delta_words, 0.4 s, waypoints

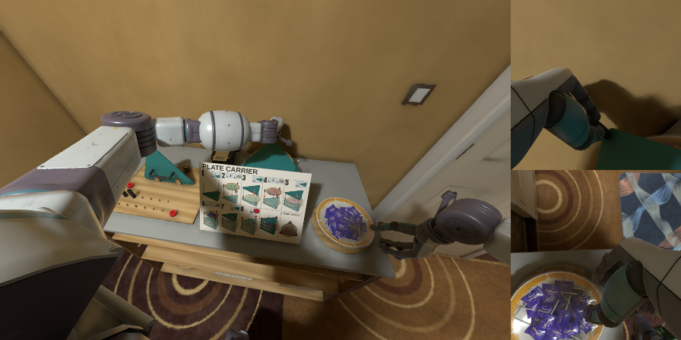R 445 597 255, -51 71 49, 52 70 -49, 48, tips 21 24 153, 30 92 155, 6 93 155. L 102 524 770, -1 88 47, -33 44 -84, 2, tips 21 -42 152, 24 -74 155, 9 -54 79. Base. Head 22 46. Camera 708, 0 72 70, 100 0 0

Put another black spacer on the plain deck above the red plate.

R left 1 near 1 close 1t500500500m500500500 L left 4 near 13 close 2t504484495i503523492m500499499
